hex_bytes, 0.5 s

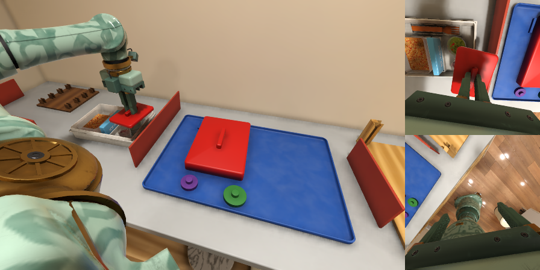R 322 166 -23, 0 100 0, 62 0 -78, 110. L -221 329 514, 2 100 -1, 91 -2 -42, 11. Base. Head 52 40. Camera 459, 0 64 76, 100 0 0

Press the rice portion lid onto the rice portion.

8008008008008008000007C22027FD7FC80C656FF5800800800800800
